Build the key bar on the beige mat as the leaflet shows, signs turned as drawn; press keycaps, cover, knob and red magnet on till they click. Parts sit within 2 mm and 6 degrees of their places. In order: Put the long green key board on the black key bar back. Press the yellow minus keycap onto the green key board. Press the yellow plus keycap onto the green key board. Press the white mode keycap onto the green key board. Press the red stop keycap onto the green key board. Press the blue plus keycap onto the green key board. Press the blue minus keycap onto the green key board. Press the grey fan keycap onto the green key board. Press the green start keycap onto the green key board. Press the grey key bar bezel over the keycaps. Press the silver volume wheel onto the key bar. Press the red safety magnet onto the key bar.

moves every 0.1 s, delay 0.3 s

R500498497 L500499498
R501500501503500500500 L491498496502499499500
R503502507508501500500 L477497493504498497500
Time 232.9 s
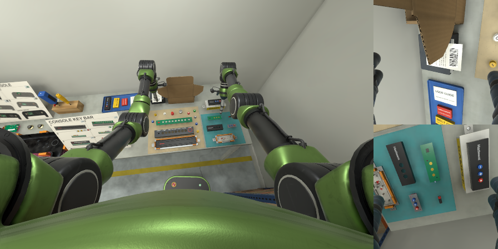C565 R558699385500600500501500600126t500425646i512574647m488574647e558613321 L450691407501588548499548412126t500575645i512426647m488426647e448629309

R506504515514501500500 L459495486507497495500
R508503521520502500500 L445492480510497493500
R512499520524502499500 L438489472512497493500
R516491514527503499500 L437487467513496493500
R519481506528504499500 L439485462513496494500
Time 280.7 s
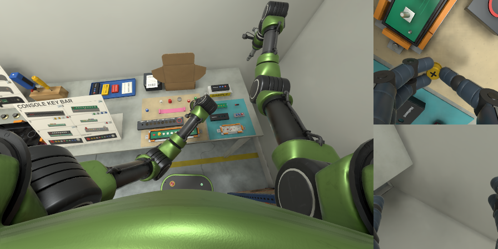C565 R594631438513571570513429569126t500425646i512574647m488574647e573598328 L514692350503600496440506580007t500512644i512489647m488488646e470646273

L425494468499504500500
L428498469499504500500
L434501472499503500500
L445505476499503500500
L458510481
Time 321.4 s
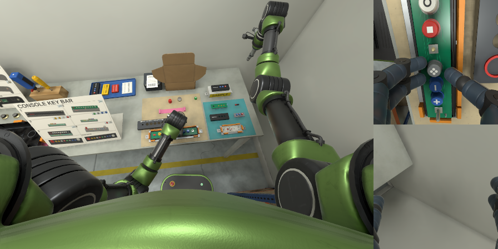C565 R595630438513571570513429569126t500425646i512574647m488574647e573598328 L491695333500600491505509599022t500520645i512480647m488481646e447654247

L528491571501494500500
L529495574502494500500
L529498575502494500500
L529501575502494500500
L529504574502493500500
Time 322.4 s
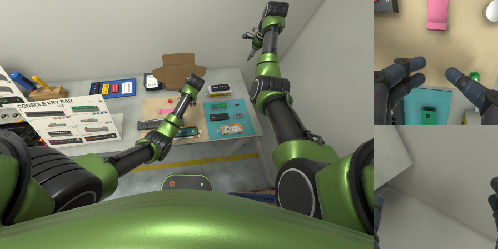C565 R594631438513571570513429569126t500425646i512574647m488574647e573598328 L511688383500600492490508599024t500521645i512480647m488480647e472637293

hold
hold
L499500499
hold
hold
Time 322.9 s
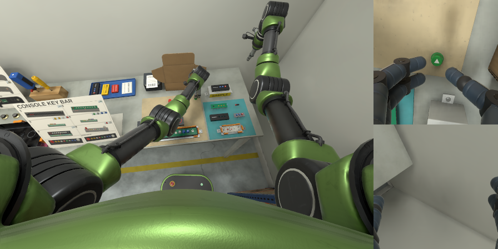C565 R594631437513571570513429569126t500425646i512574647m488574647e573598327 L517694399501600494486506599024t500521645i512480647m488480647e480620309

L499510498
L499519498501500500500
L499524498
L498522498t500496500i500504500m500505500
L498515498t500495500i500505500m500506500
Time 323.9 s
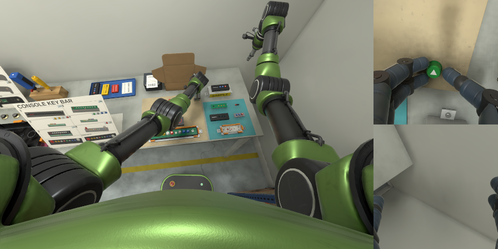C565 R594631437513571570513429569126t500425646i512574647m488574647e573598327 L517703400501600495485505599013t500516645i512485647m488486647e482614313

Lt500493496i500506497m500505497
Lt500488494i500510495m500509495
Lt500486494i500511496m500509496
Lt500488495i500511496
R499497498 L498498497
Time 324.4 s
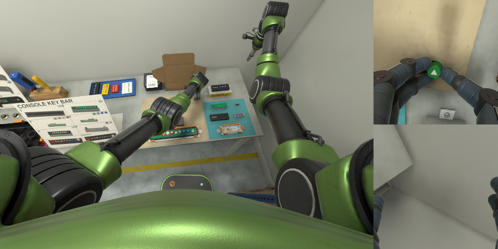C565 R594631438513571570513429569126t500425646i512574647m488574647e573598328 L517703400501600495486505599008t500513645i512487647m488490647e482614313

R499493498e501490502 L498494497e501489504
R499487498e501484502 L498487497e501482504
R499479498e500476502 L499478497e501474504
R498473498e500470502 L498471497e500472502
R498466498e500466503 L498465497e499474499
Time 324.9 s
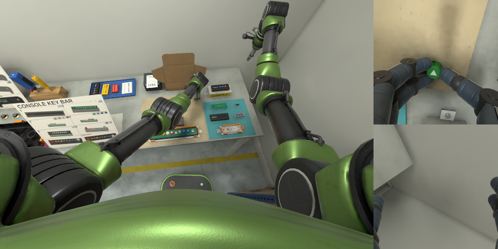C565 R594630437513571570513429569126t500425646i512574647m488574647e573598328 L517704400501600495486505599007t500513644i512487646m488490646e482614313

R498464498e501465503 L498463497e498475498
R499466498e501465503 L498466497e499473500
R499468498e501466503 L498467497e500471501
R499469498e501466502 L498469498e501468503
R499469498e501467502 L499469498e501468503
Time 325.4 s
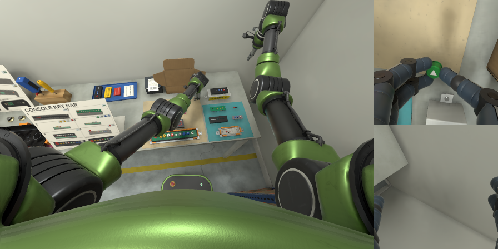C565 R594629437513571570513429569126t500425646i512574647m488574647e573598328 L517702400501600495486505599007t500513644i512487646m488490646e482615312

R499471498e500468502 L498471498e501466504
R498472498e500468502 L498471497e502466504
R498471498e500467502 L498470497e501466504
R498469498e500466502 L498468498e501466503
R499469498e501466502 L498468498e501466503
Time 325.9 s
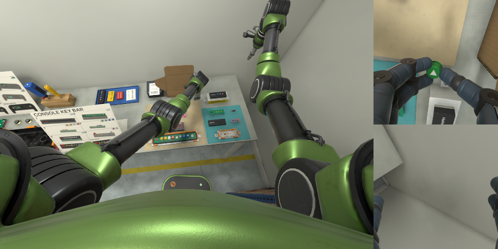C565 R594629437513571570513429569126t500425646i512574647m488574647e573598328 L517702400501600495486505599007t500513644i512487646m488490646e481616312

R499470498e501466502 L498470498e502465504
R499470498e501466502 L498470497e501466504
R499471498e500466502 L499470497e502464505
R498474498e500467502 L499473497e503460507
R498480498e500472501 L499479497e504461509
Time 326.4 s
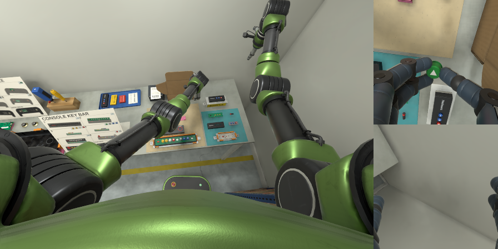C565 R594629437513571570513429569126t500425646i512574647m488574647e573597328 L517702400501600495486505599007t500513644i512487646m488490646e481615312

R498487498 L498486497e503471508
Le502484506
hold
hold
L498495498
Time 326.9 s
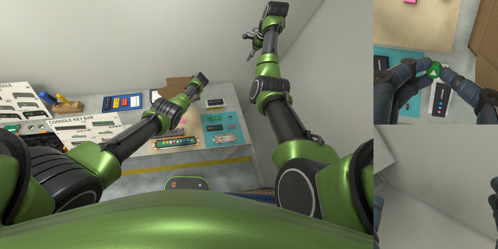C565 R594631437513571570513429569126t500425646i512574647m488574647e573599327 L517704400501600495486505599007t500513644i512487646m488490646e482613313

L498486497
L497478495500497500500
L492484485501485500500
L487497473502470501500
L482510462502456501500
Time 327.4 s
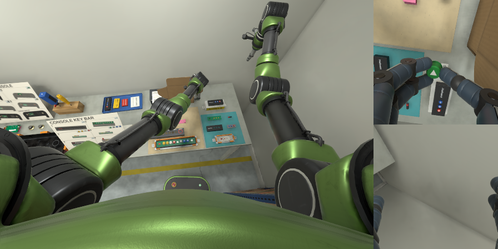C565 R594631437513571570513429569126t500425646i512574647m488574647e573599327 L517703400501600495485505599007t500513644i512487646m488490646e482615312

R499498498 L479515457503448501500
L478516455505445499500
L478516454506444497500
L477516454507444495500
L477516454508444492500
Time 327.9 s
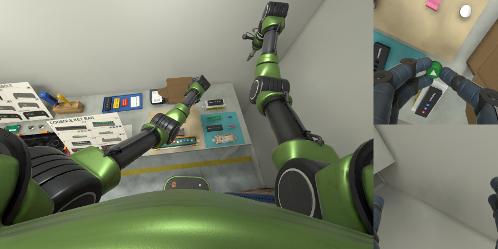C565 R594631437513571570513429569126t500425646i512574647m488574647e573599327 L513702390502600498447503585007t500513644i512487646m488490646e479627302

L477516453508444490500
L477516453508444488500i500512495
L477516453506445486500
L477517454505445484500
L477518454504446483500
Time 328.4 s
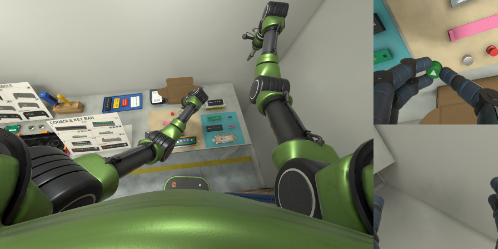C565 R594631437513571570513429569126t500425646i512574647m488574647e573599327 L505709372508599512403505522007t500513644i512487646m488490646e472639287

L477518454503446483500
L477519453500446483500
L478520453497446484500
L479522454493446486500
L480524456489447489500
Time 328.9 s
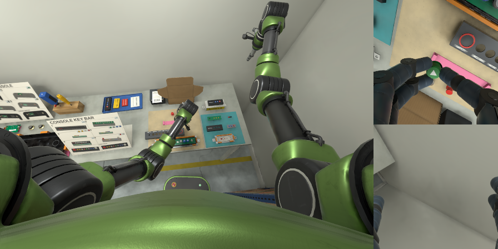C565 R594631438513571570513429569126t500425646i512574647m488574647e573598328 L496716354513595529418527450007t500513644i512487646m488490646e461649271

L481527461485451493500
L484529467482457497500
L488529476481467501500
L493526485482476503500
L496518492487487503500
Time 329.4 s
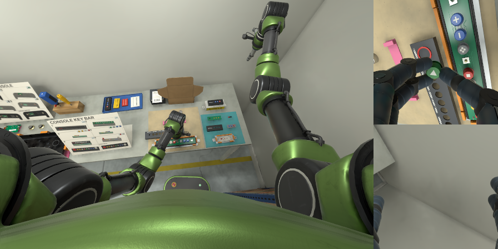C565 R595631438513571570513429569126t500425646i512574647m488574647e573598328 L487727335507596527486528405007t500513644i512487646m488490646e452653258

hold
hold
hold
hold
hold
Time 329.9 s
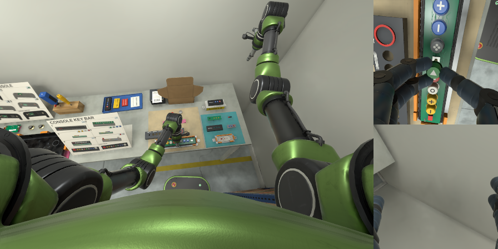C565 R595631438513571570513429569126t500425646i512574647m488574647e573598328 L485735329499600509512509401007t500513644i512487646m488490646e454651264

L499508500500501499500
L499516501500501498500
L498518500500501498500
L499516500
L499512499
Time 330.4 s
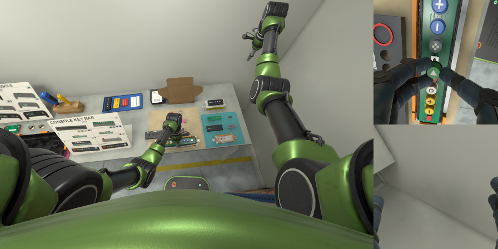C565 R595631438513571570513429569126t500425646i512574647m488574647e573598328 L485736329499600508512508401007t500513644i512487646m488490646e454651265

L499510499
L499510498
L500511498
hold
Lt500490496
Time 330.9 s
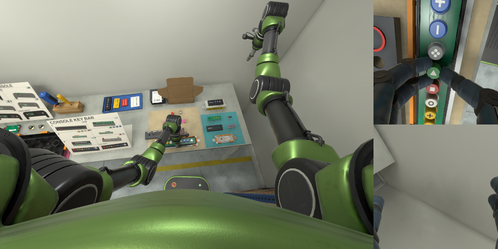C565 R595631438513571570513429569126t500425646i512574647m488574647e573598328 L485742330501600508511508401007t500513644i512487646m488490646e455651268

Lt500489496i500509497
hold
hold
hold
L499504499t500494498i500505498m500505498
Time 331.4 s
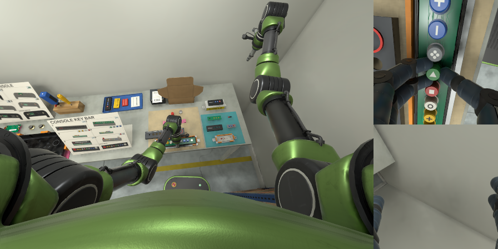C565 R595631438513570570513429569126t500425646i512574647m488574647e574598329 L485743330501600509511508401006t500512644i512488646m488490646e455650269

L499501499t500501500i500501500m500501500
L499500499t500502500i500499500m500499500
L499500499t500502500i500497500m500497500
L499499499t500503500i500496500m500495500
L500498499i500496500
L500494498t500502500m500496501
L499489499t500504501i500496501m500493501
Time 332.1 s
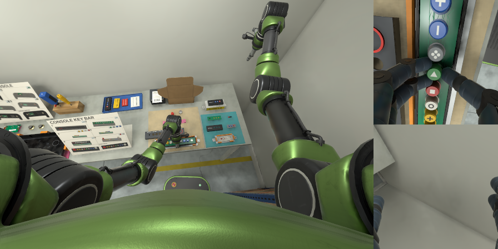C565 R595631438513571570513429569126t500425646i512574647m488574647e573598328 L485743330501600508511508401010t500515644i512486646m488489645e455650268

L498480501503500499500t500513501i500487501m500485501
L496471507507500497500t500522501i500480500m500478500
L490467521510500496500t500521501i500479500m500479500
L485468537511499496500t500514500
L481477549506499498500
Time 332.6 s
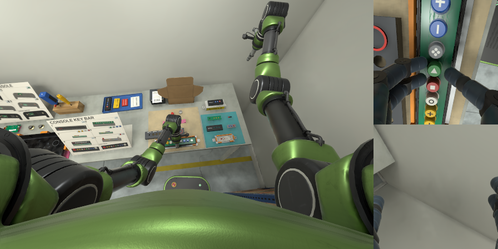C565 R595631438513571570513429569126t500425646i512574647m488574647e573598328 L484740330501600509511509401025t500522645i512479647m488479646e454651266

L480488552499499500500
L486497541489499503500
L492502525483500505500
L497501510485500504500
hold
